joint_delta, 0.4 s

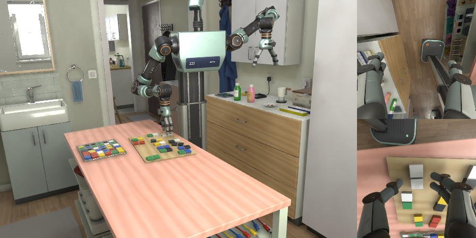R joints -29 26 132 23 -99 10, 260 -296 42, 0 0 -100, 99 13 0, 57, tips 0 -37 146, 12 37 147, -12 36 147. L joints 12 121 139 -60 77 -48, 314 327 392, 0 0 -100, 0 -100 0, 126, tips 0 75 145, 12 -74 147, -12 -74 147. Torso joints 820. Base. Camera 1909 -719 564, -92 28 -26, 30 95 -4

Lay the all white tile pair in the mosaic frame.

R498483480484517482486t500508500i500492500m500492500 B500500500
